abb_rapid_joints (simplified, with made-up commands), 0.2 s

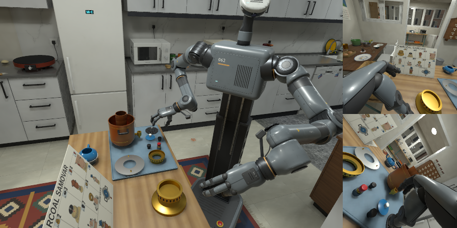R joints -43 55 -39 133 -45 -88 99, 245 -341 134, 0 -40 -92, 74 -62 27, 72, tips 17 2 124, 27 90 125, 6 91 125, -13 40 66. L joints 38 50 -28 90 89 -58 18, 652 160 297, -22 -60 -77, -94 35 0, 96, tips 17 13 122, 29 -106 123, 6 -107 125, -13 -41 67. Torso joints 817. Base. Camera 1148 272 781, -76 -45 -47, -53 85 5
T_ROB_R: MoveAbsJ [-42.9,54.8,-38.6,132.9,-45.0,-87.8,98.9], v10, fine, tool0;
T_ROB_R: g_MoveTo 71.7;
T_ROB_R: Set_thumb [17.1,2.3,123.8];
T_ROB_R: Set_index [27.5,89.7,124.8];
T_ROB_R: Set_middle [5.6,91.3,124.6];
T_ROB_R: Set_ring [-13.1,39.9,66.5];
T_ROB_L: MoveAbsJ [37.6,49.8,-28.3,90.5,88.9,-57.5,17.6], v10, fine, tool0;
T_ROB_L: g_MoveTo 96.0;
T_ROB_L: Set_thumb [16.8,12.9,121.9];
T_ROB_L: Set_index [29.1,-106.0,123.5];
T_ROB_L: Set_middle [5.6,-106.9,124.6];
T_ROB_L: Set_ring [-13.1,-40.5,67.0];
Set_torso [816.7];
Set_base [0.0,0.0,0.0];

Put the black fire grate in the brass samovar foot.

T_ROB_R: MoveAbsJ [-43.6,49.8,-37.1,130.6,-46.2,-91.3,106.3], v100, fine, tool0;
T_ROB_R: g_MoveTo 51.0;
T_ROB_R: Set_thumb [17.1,14.3,123.8];
T_ROB_R: Set_index [26.5,77.7,124.8];
T_ROB_R: Set_middle [5.6,79.3,124.6];
T_ROB_R: Set_ring [-13.0,39.9,66.3];
T_ROB_L: MoveAbsJ [37.5,50.0,-28.2,90.9,88.8,-57.6,17.9], v20, fine, tool0;
T_ROB_L: Set_thumb [16.8,12.6,122.0];
T_ROB_L: Set_index [29.1,-105.9,123.5];
T_ROB_L: Set_ring [-13.2,-40.2,67.6];
Set_torso [815.5];
Set_base [0.5,0.0,0.1];
